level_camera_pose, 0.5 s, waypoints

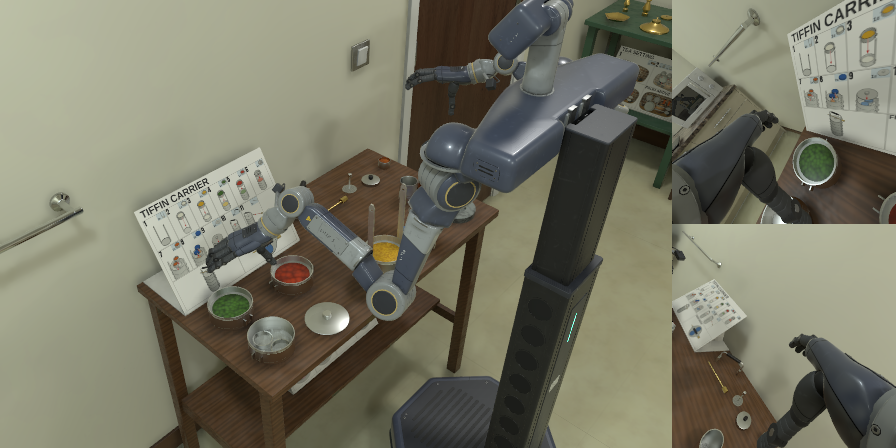R 267 897 1719, -50 87 6, -86 -50 12, 96, tips 15 -28 114, 22 121 114, 4 121 116, -13 122 112, -28 115 94. L -231 1077 1212, -13 99 1, 98 13 16, 96, tips 15 29 113, 21 -122 114, 4 -123 114, -12 -123 111, -29 -119 90. Base. Camera 1255, 0 62 79, 100 0 0
R567724680450587506414450512096t500500500i500500500m500500500r500500500l500500500 L442769553487599501598513516096t500500500i500500500m500500500r500500500l500500500 B500500500

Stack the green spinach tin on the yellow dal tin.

R567724680450586506414450512096l499503497 L431790555500600500579500562096
